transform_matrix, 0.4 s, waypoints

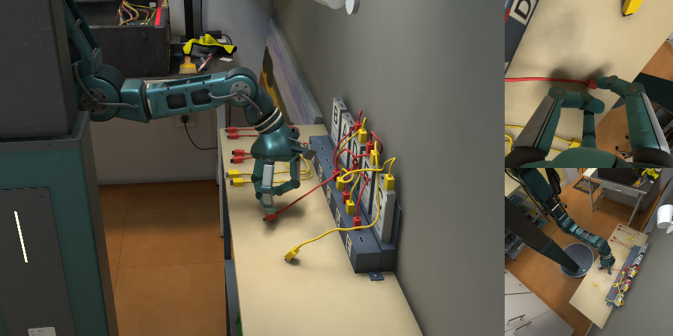R -12 -442 35, -27 5 -96, -7 99 7, 23, tips 0 15 119, 19 11 152, -19 11 152. Base. Camera -1049 -283 688, 87 -10 -48, -11 -99 0
matrix: -0.960 -0.073 -0.270 -0.012 -0.089 0.995 0.050 -0.442 0.265 0.072 -0.962 0.035; gripper: 0.023; thumb: 0.000 0.015 0.119; index: 0.019 0.011 0.152; middle: -0.019 0.011 0.152
base: 0.000 0.000 0.000

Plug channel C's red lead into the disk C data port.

matrix: -0.961 -0.073 -0.268 -0.016 -0.090 0.995 0.052 -0.448 0.263 0.074 -0.962 0.021
